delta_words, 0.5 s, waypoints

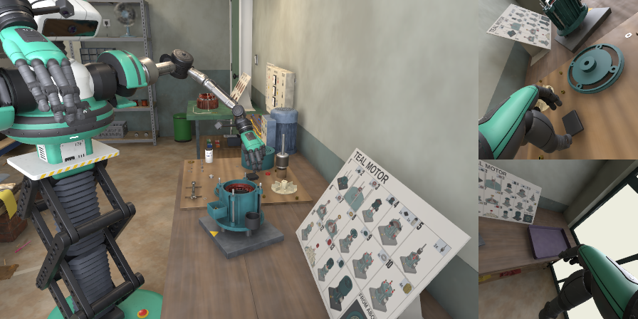R -312 115 552, 0 100 0, 80 0 -60, 96, tips 15 -12 123, 21 106 124, 4 106 125, -13 107 122, -28 104 102. L 53 472 1190, 12 99 5, -40 0 92, 56, tips 15 -11 125, 24 -82 125, 6 -82 125, -10 -40 66, -22 -39 60. Base. Camera 539, 0 35 94, 100 0 0

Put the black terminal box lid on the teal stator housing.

R right 0 L left 1 down 43 away 3 cw 2 open 1t500500500i500500500m501500500r500500500l500501499 B500500500
